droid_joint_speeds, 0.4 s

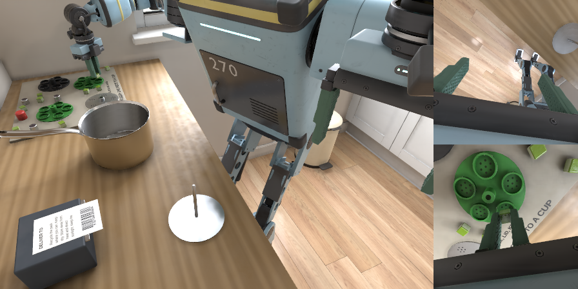R joints 120 120 -104 111 -96 85 -118, 207 -630 51, -1 0 -100, -94 -33 1, 16. L joints 23 122 19 121 127 -88 36, 343 369 303, 0 0 -100, 0 -100 0, 110. Torso joints 442. Base. Camera 626 392 506, -57 -52 -64, -67 74 -1

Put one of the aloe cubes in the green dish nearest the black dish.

[-0.03, -0.02, -0.11, -0.03, -0.03, -0.13, 0.01, 0.72, 0.00, 0.00, 0.00, 0.00, 0.00, 0.00, 0.00, 0.00, 0.000, 0.000, 0.000, 0.000]
